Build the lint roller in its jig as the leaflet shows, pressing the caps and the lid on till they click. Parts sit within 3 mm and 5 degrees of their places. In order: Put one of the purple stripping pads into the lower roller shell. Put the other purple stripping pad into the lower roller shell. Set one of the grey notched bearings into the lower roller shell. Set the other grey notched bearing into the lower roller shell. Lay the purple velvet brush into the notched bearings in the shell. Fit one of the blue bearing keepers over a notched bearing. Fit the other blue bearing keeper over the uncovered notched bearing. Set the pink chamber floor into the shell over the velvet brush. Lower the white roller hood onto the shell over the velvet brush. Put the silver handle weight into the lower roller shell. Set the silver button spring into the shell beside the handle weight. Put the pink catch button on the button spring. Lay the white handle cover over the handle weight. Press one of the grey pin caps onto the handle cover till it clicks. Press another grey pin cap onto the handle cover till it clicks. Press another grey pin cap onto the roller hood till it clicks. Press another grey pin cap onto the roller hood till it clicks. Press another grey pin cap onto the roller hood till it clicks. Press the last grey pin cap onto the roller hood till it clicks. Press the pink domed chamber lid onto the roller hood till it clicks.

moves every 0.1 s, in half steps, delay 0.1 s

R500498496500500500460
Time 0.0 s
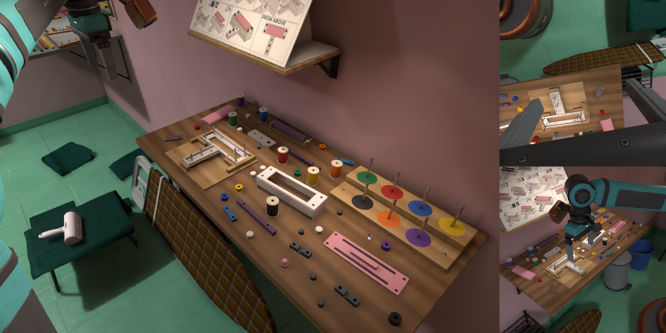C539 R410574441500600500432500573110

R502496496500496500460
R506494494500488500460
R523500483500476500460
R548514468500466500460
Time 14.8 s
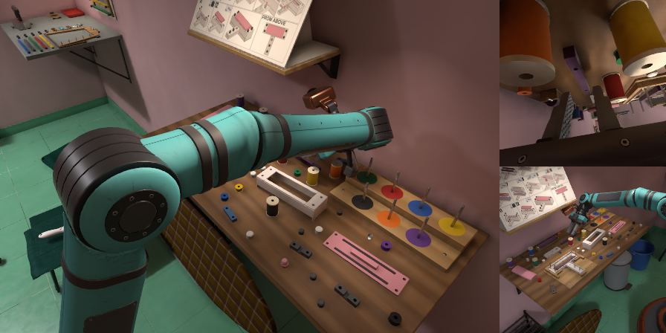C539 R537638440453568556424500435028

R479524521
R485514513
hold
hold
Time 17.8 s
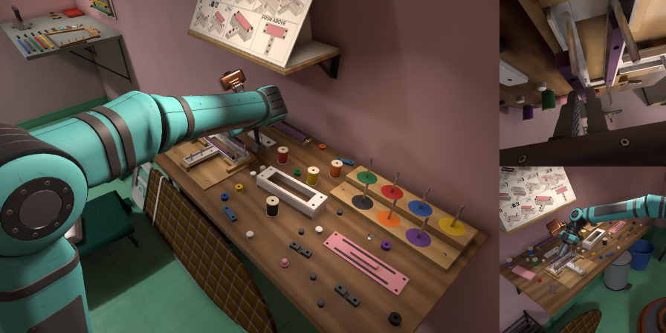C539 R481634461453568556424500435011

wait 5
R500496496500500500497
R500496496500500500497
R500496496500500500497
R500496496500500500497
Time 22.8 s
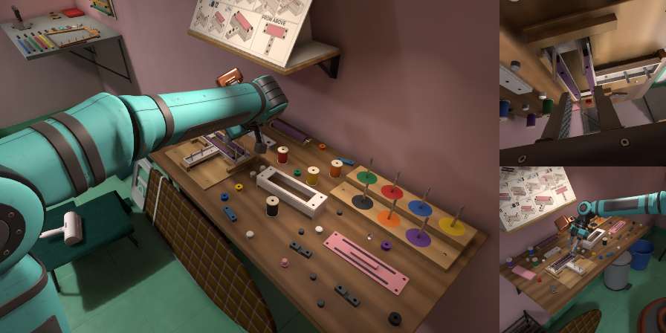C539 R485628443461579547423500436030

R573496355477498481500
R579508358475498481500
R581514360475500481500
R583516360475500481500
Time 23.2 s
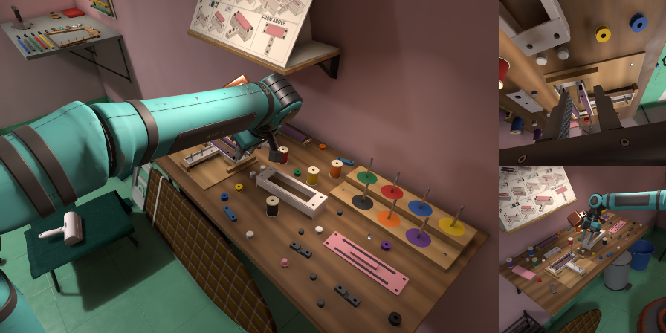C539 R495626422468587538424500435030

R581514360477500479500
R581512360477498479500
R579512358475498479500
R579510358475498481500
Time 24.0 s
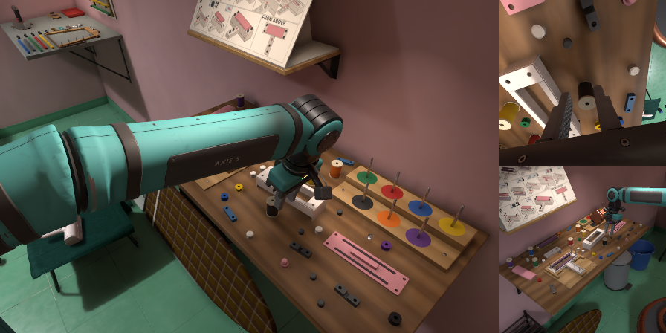C539 R519630380487598516424500435030

R579514360477500479500
R579514358477500479500
R577514360477498481500
R577516362477498481500
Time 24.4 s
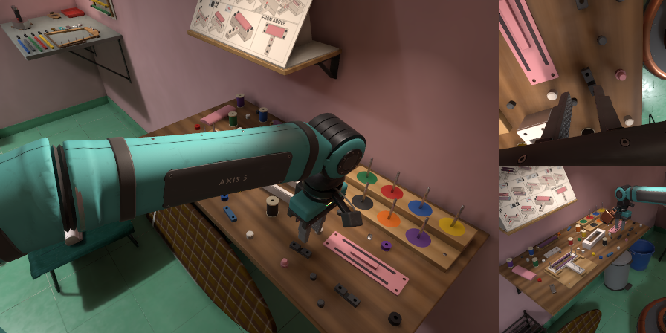C539 R531633359497600504424500435030

R568518375477498481500
R555522401477498481500
R537520432481498483500
R520514463
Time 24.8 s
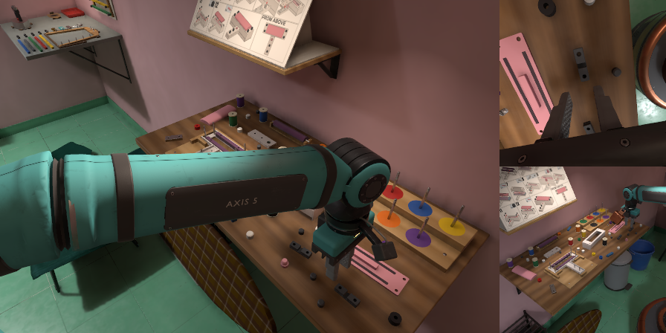C539 R542635340506600493425500434030

R509508482
hold
hold
hold
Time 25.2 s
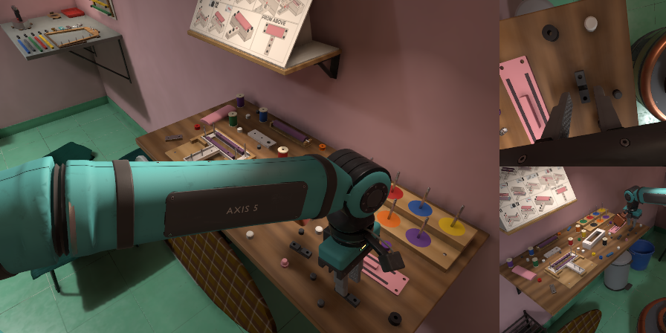C539 R544638336511599488425500433030

hold
hold
hold
R498498502
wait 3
R498514496500502500500
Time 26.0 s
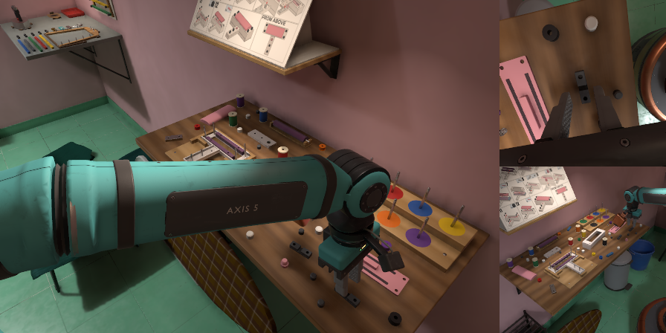C539 R544638336511599487425500433030

R500530494
R502540494
R504536494
R502524496
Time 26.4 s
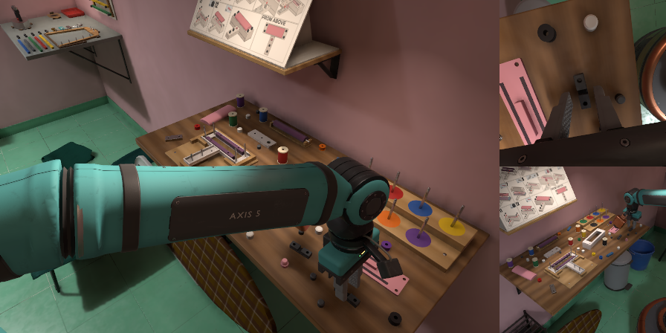C539 R545642335511599487425500434030

R500514496
hold
hold
hold
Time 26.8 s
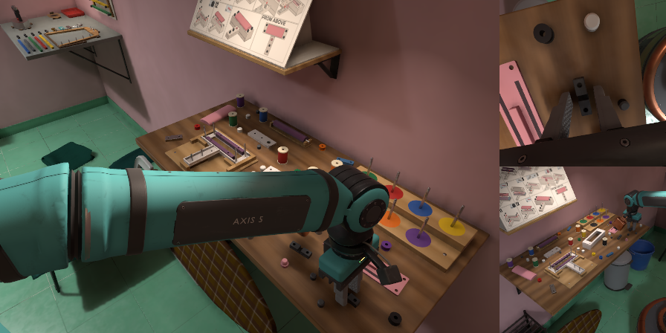C539 R545645335511599487425500434030

R498498500500500498479
hold
hold
hold
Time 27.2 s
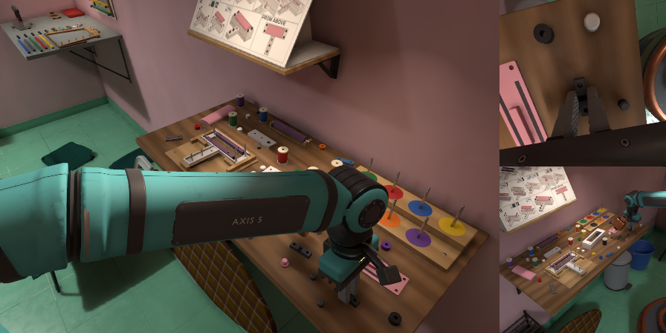C539 R545645335512598487425500434013

R498494500
R496488502500496500495
R494476510500488500500
R485460523500478500500
R474442547500470500500
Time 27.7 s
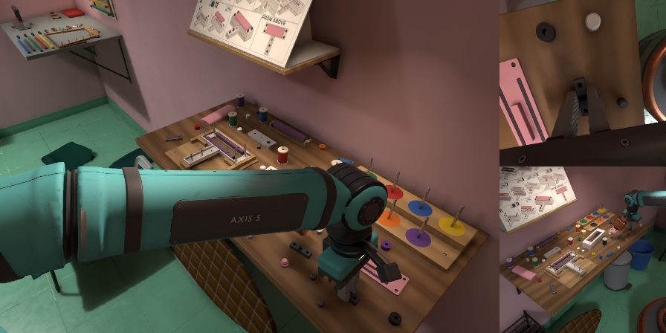C539 R545643335512598488427500432013

R458428574500462500500
R447424600500458500500
R438428617500454502500
R432444629500452502500
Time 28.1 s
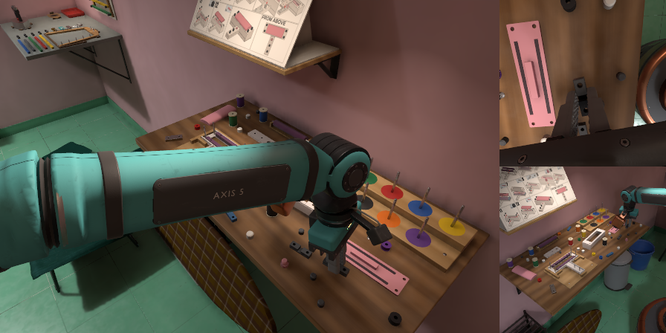C539 R539633346514598490441500419013

R427464637500448502500
R425484640502446500500
R423498642502444500500
R423502642502444500500
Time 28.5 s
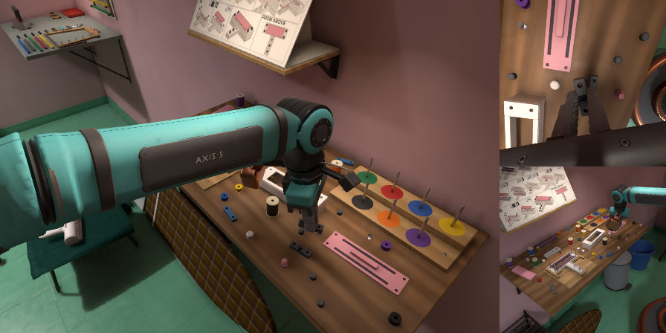C539 R529628366516598493464499407013

R423498642502444500500
R423492644502446502500
R423486644502446502500
R425484644502444502500
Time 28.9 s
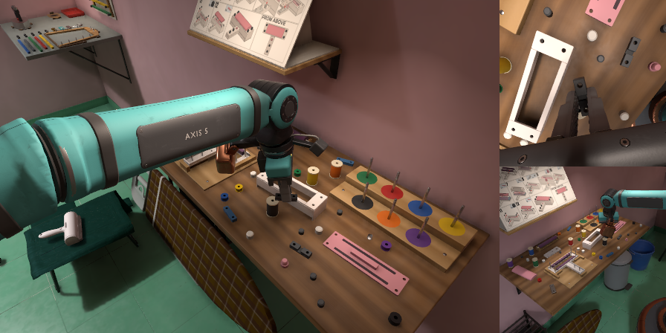C539 R518627388518598498492500400013

R425482642502444500500
R425484640502444500500
R425486642502444500500
R425490642502444502500
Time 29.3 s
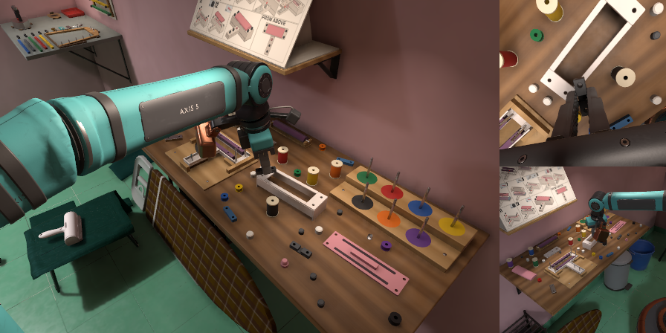C539 R507625409517598503521500402013

R425494644500446502500
R427500637500448502500
R434508623500450500500
R449512596502454500500
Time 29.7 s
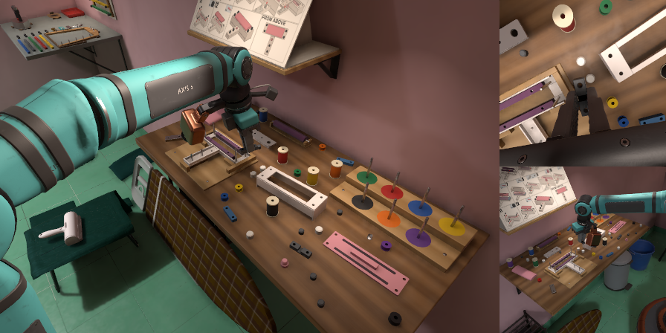C539 R496624430515599507547499412013

R467516562502462500500
R480514533502474500500
R491508514502484500500
hold
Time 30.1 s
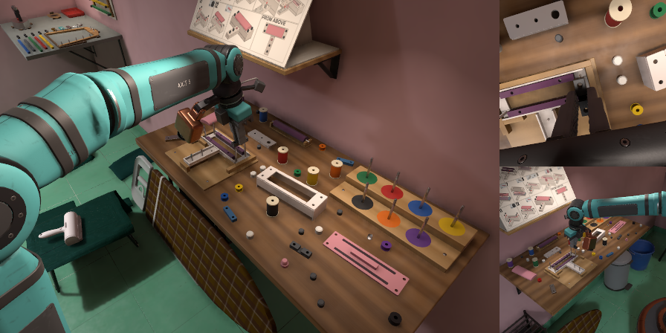C539 R491627440514599511563500422013

R498498500
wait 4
R502496496
hold
hold
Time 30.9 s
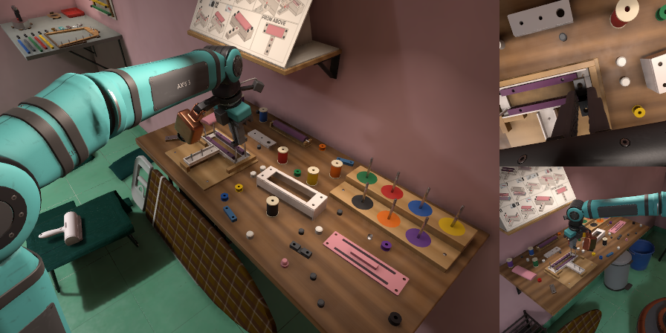C539 R490627441513598511565500424013

R502500496
R502504496
R502508496
R502512496
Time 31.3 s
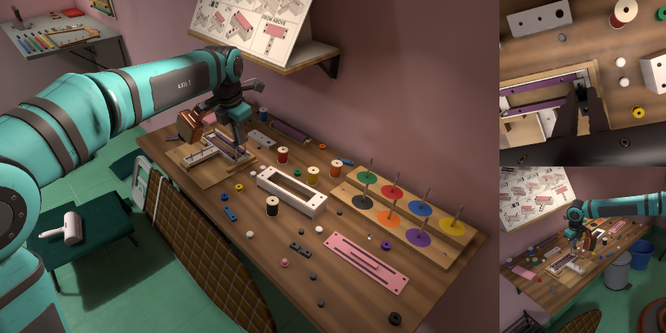C539 R491627441513598511565500424013

R500512496
R500512496
R500512498
R500512498
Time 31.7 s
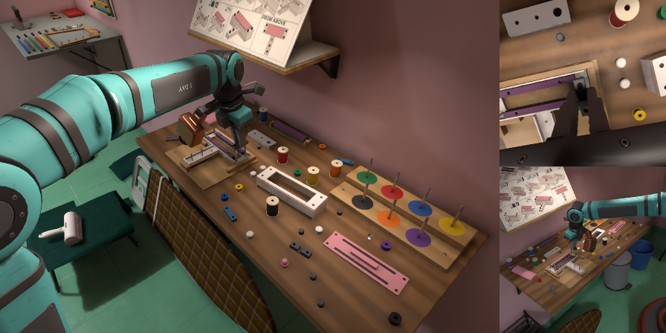C539 R491630441513598511565500424013

R500512498
R500512498
R500512496
R500514496
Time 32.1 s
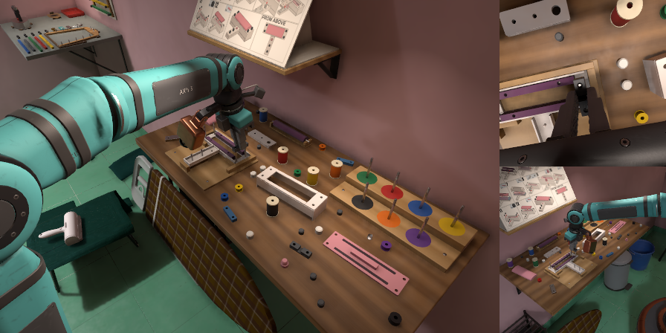C539 R491632441513598511565500424013

R500514496
R500512498
R500512498
R500512498
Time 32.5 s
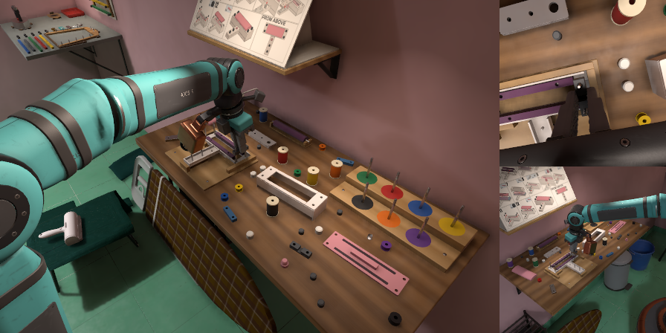C539 R491634440513598511565500424013

R498512498
R498512498
R498512498
R500512498
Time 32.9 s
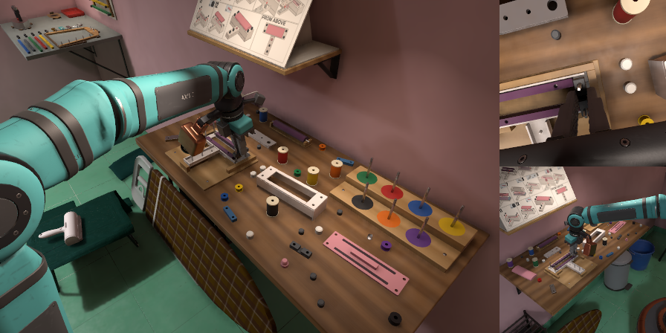C539 R491636441513598511565500424013

R500514498
R500514498
R500514498
R500512498
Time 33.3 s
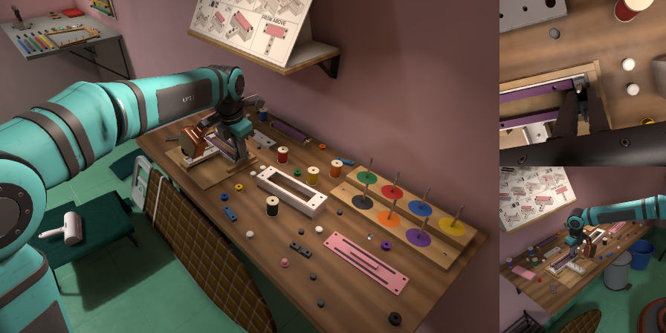C539 R491639441513598511565500424013

R500510496
hold
hold
hold
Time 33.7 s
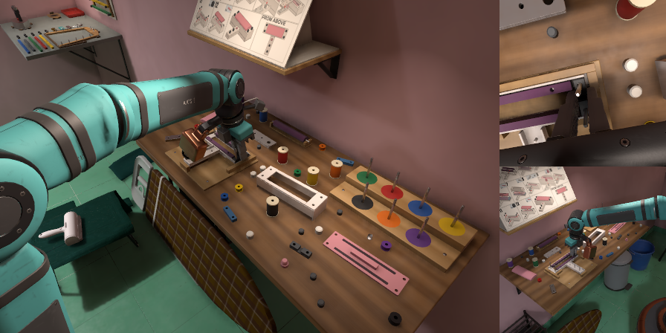C539 R491641441513598511565500424013

hold
R500496498500500500510
R500494498500500500505
R500484498500502500500
R500470498500506500500
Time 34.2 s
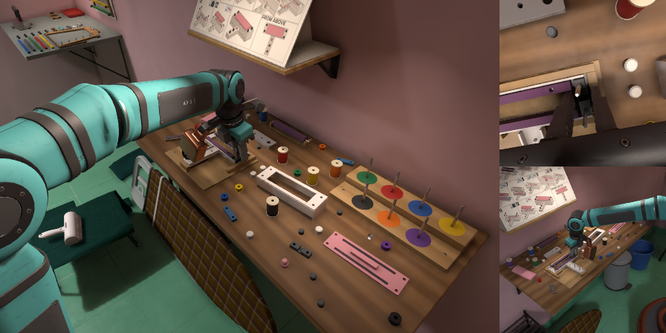C539 R491641441513598511565500424018

R498446494500516500500
R501426488502526500512
R503406476502536498500
R508398460502544496500
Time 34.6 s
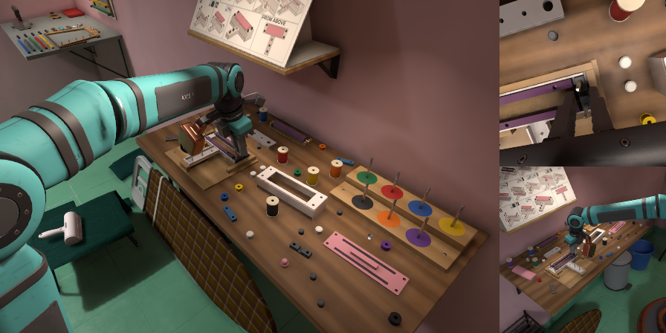C539 R491635440514598510560500420024

R517414441502546496500
R528444421502546494500
R539484400502548496500
R550514382502550494500
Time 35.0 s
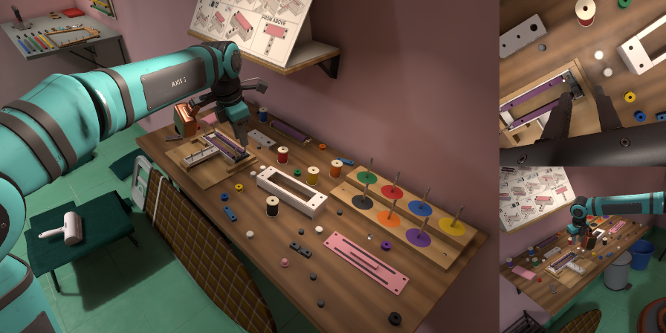C539 R493622433518598508541500409030

R556530371502550494500
R559534365500552494500
R559526365500552494500
R557516369500554494500
